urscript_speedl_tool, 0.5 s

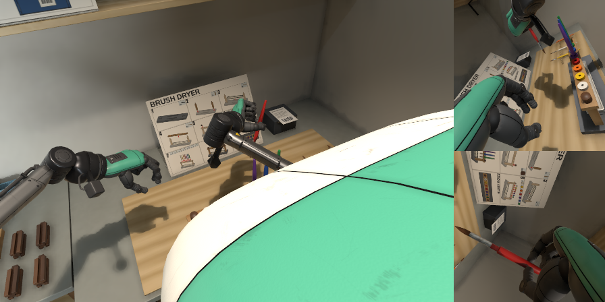R 81 465 647, 85 38 35, -41 7 91, 1, tips 17 35 106, 18 56 108, 7 44 63, -10 42 56, -22 41 51. L -225 513 461, 23 96 13, -66 26 -70, 22, tips 15 -28 124, 24 -65 125, 7 -65 125, -10 -40 66, -21 -39 60. Base. Camera 763, -3 66 75, 100 5 0

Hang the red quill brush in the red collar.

speedl(in_tool([0.042, -0.063, -0.135, -0.57, -0.41, -0.07]), a=5) # right
rq_move(255) # right
set_thumb([0.001, -0.002, 0.002]) # right
set_index([0.000, -0.003, -0.001]) # right
set_middle([0.000, 0.002, -0.001]) # right
set_ring([-0.001, 0.002, -0.002]) # right
set_little([0.000, 0.000, 0.000]) # right
speedl(in_tool([0.000, 0.000, 0.000, 0.00, 0.00, 0.00]), a=5) # left
rq_move(194) # left
set_thumb([0.000, 0.000, 0.000]) # left
set_index([0.000, 0.000, 0.000]) # left
set_middle([0.000, 0.000, 0.000]) # left
set_ring([0.000, 0.000, 0.000]) # left
set_little([0.000, 0.000, 0.000]) # left
set_base([0.000, 0.000, 0.000])
